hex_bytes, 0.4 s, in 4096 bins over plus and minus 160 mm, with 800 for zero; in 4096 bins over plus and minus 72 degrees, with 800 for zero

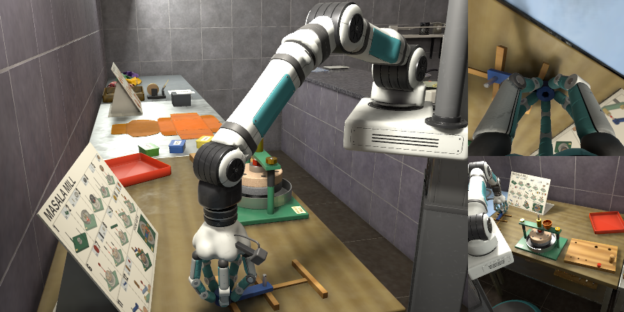R -26 490 713, 0 100 0, -97 0 22, 28, tips 0 -22 147, 20 -7 146, 12 17 145, -13 18 146, -23 -3 146. Base. Camera 1375, 0 30 95, 100 1 0

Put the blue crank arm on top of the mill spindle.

79A80B6B880180782CEEA80083B7D47C18237D77DB7CE7D68307BB7C584A7EC7D1800800800
